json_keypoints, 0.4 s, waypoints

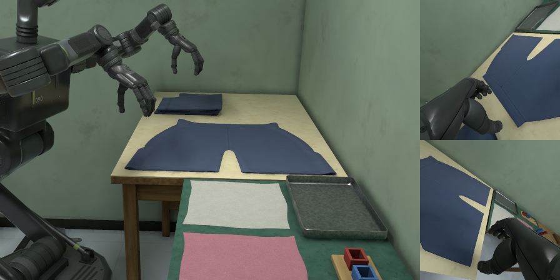R 444 -53 180, 0 0 -100, 100 8 0, 68, tips 15 7 125, 21 90 126, 4 92 125, -12 90 122, -28 93 108. L 439 382 215, 0 0 -100, -100 -8 0, 67, tips 15 -8 125, 21 -89 126, 4 -91 125, -12 -90 122, -27 -92 108. Base. Camera 1040 -1243 559, -28 90 -34, 95 30 2
{"right": {"points": [444.1, -53.3, 299.8, 399.6, -57.0, 180.0, 487.8, -49.9, 179.7], "thumb": [15.3, 7.2, 125.1], "index": [21.0, 89.5, 125.7], "middle": [4.0, 91.8, 125.4], "ring": [-12.5, 89.9, 121.7], "little": [-27.5, 92.5, 107.7]}, "left": {"points": [439.1, 381.5, 334.8, 395.4, 378.0, 214.9, 482.3, 385.2, 214.7], "thumb": [15.2, -7.9, 125.1], "index": [20.9, -88.8, 125.7], "middle": [4.1, -91.5, 125.3], "ring": [-12.4, -89.8, 121.6], "little": [-27.5, -92.5, 108.0]}, "base": [0.0, 0.0, 0.000]}

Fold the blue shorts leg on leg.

{"right": {"points": [467.1, -52.6, 178.1, 425.9, -64.2, 58.0, 509.0, -40.7, 58.3], "thumb": [14.6, 6.0, 125.0], "index": [21.0, 87.5, 125.7], "middle": [4.0, 86.9, 125.4], "ring": [-12.5, 88.5, 121.7], "little": [-27.2, 89.7, 109.1]}, "left": {"points": [459.3, 390.1, 178.1, 417.1, 378.2, 58.3, 500.3, 401.7, 57.9], "thumb": [15.2, -5.8, 125.0], "index": [20.9, -87.8, 125.7], "middle": [4.1, -86.5, 125.3], "ring": [-12.4, -88.3, 121.6], "little": [-27.1, -89.9, 109.2]}}
